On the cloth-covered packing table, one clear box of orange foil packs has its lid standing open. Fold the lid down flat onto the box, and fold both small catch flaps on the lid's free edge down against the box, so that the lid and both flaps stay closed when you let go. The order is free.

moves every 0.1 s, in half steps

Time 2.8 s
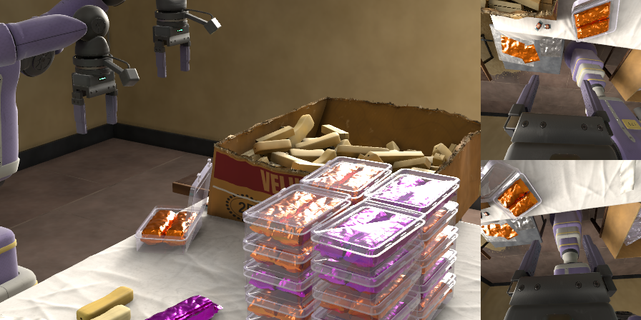C518 R431601598500600500444500417068e381562572 L461590665500600500444500417068e422548706

R496498500 L496498500500500500460
L504504488500500496460
L516514470500502490460
L531522450498504486460
L541526435496506482460
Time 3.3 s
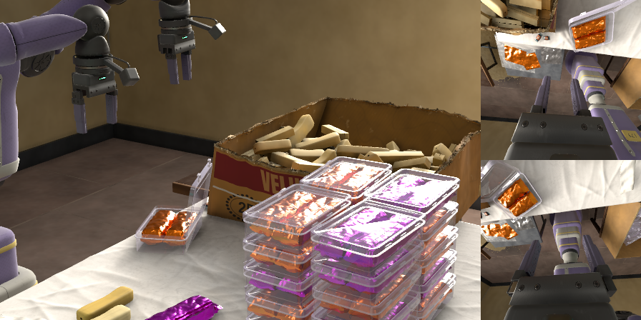C518 R431601598500600500444500417068e381561572 L465593659506600499443503418033e424547701

L547530427496506478468
R496500500 L549532425496506476500
L547532425496506476500e531514432
L547532425496506478500e533528434
L547532425496506478500e533536432
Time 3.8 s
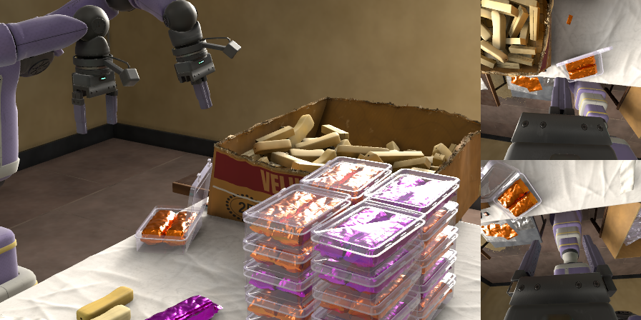C518 R431601598500600500444500417068e381562572 L480603636527596496440514421000e432548684

L547530425496506476500e525534428
L541526435496506480500e519536436
L531520448496506484500e519544454
L516512470e514538472
L504504490498500494500
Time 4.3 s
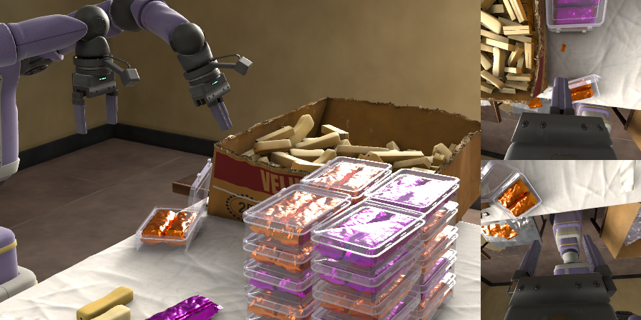C518 R431601598500600500444500417068e381561572 L490609623539592493439520423000e437557672

hold
hold
L496498502500500500500
hold
R496500500 L496500500
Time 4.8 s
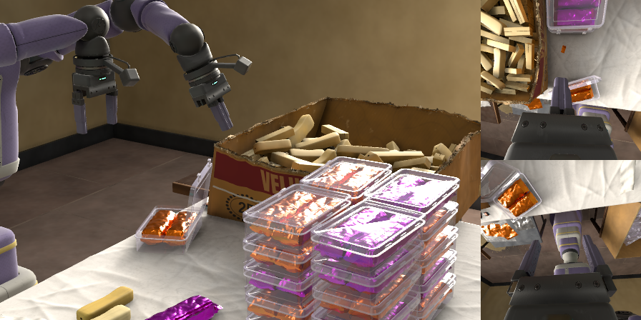C518 R431601598500600500444500417068e381561572 L490609623540591493439520423000e437557672

R496512500e506524500 L496510500e502518490
R496528500e510548498 L496528500e504532490
R498542498e510562496 L496542500e504540490
R496550498e510564496 L496548500e504542490
R494548500e510562496 L494546500500500500500e504544490
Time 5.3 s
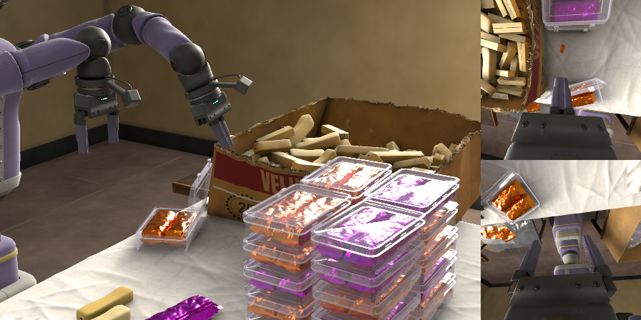C518 R431612597500600500444500417068e382573570 L490619623540591493439520423000e437565671

R494538502e510556498 L494538502e504540492
R496524502e510544500 L496524502e502532494
Re506524502 L494506502
hold
hold
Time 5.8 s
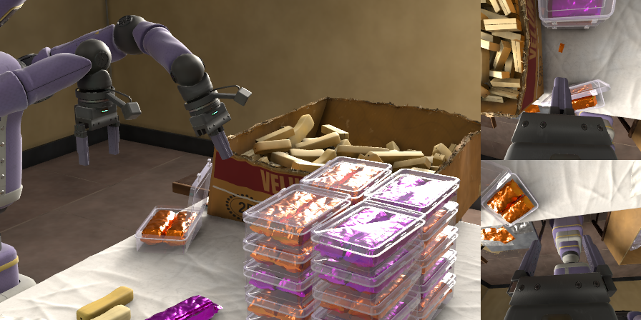C518 R431616598500600500444500417068e384582570 L490623623540591493439520423000e438570672

L496500500
hold
R496500500 L496504500
L496528500
L496552500
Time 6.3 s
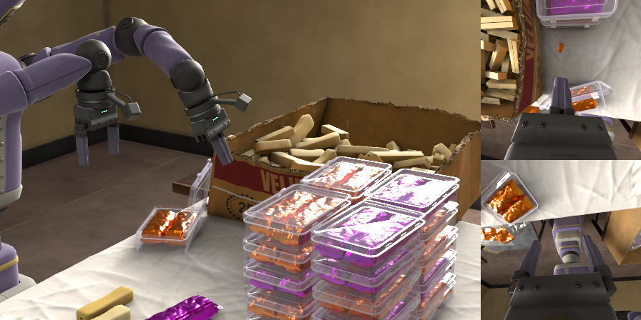C518 R431616598500600500444500417068e384582570 L490628623540591493439520423000e438571671

L498570502
L492568502
L478536504
L462502505500502498500
L448484509502506498500
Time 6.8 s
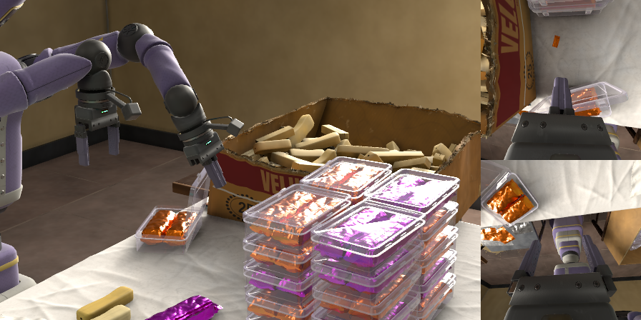C518 R431616598500600500444500417068e384582569 L486639623540591492439521423000e439574672

L440480511502512500500
L442488509504520500500
L448498505506526498500
L450502503506528498500
L452504505506528498500
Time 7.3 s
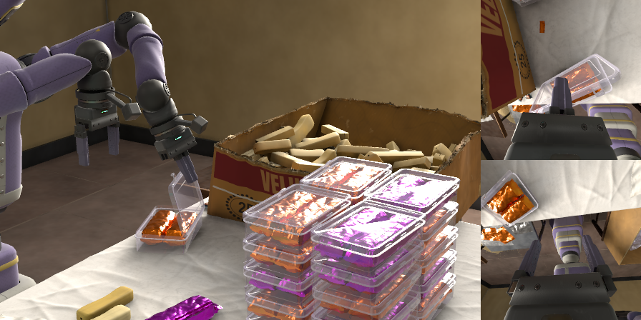C518 R431616598500600500444500417068e384582570 L471637625540591487424525440000e437569679

L456508503506528498500e502508510
L462514499506528498500
L464518497506528498500
L464518497506528500500
L468520498506528500500
